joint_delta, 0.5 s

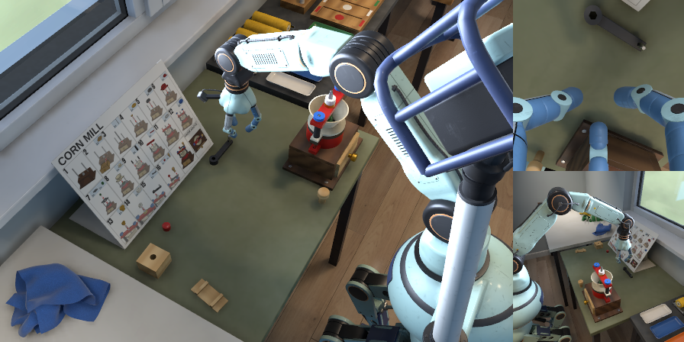R joints 7 31 77 1 61 83, 556 -71 141, 0 -1 -100, -1 -100 1, 34, tips 0 -25 146, 21 12 146, -22 13 147. Torso joints 188. Base. Camera 20 762 1190, 31 -54 -78, -86 -50 0

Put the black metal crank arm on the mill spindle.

R455633346494516547501t500499501i500500500m500500500
